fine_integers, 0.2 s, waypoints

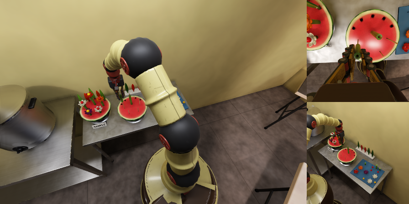R 644 -15 269, 2 1 -100, -35 -94 -1, 14. Camera 37 147 982, 47 -36 -80, -60 -80 0
64399,-1471,26875,-30809,5494,-257,1439

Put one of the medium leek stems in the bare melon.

64483,-1471,25395,-30820,5488,-221,0
